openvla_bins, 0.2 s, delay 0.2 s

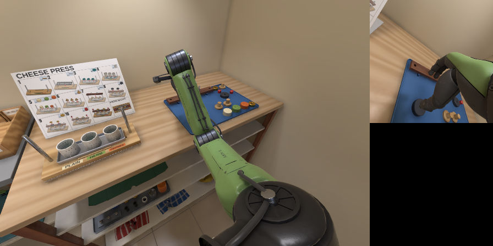R -29 -142 653, 16 61 78, -22 -74 63, 64, tips 15 8 125, 24 86 126, 7 86 126, -10 40 66. Base. Head -38 41. Camera 1352, 0 -75 -66

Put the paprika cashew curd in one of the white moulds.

170 121 140 119 152 147 168 128 128 128 128 128 128 128 128 128 128 128 128 128 128 128 128 128
